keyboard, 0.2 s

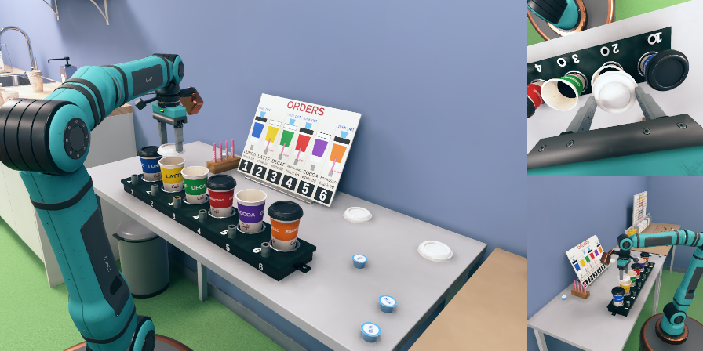R -272 390 1205, 0 100 1, -72 -1 69, 69. Base. Camera 572, 1 37 93, 100 -2 0

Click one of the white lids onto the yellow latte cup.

> f8 s1 x6
